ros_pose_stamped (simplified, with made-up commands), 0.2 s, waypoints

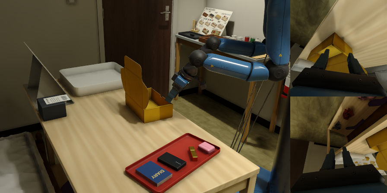R 468 -97 122, 62 1 -78, -1 100 0, 26. L 450 263 118, 49 -2 -87, 9 100 3, 59. Base. Camera 137 1472 663, 31 -86 -40, -94 -34 0
right_pose: {position: {x: 0.4682, y: -0.0975, z: 0.1216}, orientation: {x: -0.004, y: 0.944, z: 0.003, w: 0.329}}
right_gripper: {position: 0.0260}
left_pose: {position: {x: 0.4503, y: 0.2629, z: 0.1183}, orientation: {x: 0.049, y: 0.966, z: 0.002, w: 0.255}}
left_gripper: {position: 0.0588}
base: {forward: 0.0000, left: 0.0000, turn_left: 0.000}

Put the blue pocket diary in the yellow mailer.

right_pose: {position: {x: 0.4683, y: -0.0974, z: 0.1214}, orientation: {x: -0.004, y: 0.944, z: 0.003, w: 0.329}}
left_pose: {position: {x: 0.4425, y: 0.3140, z: 0.1162}, orientation: {x: 0.052, y: 0.966, z: 0.005, w: 0.252}}
left_gripper: {position: 0.0906}
base: {forward: 0.0000, left: 0.0000, turn_left: -0.001}
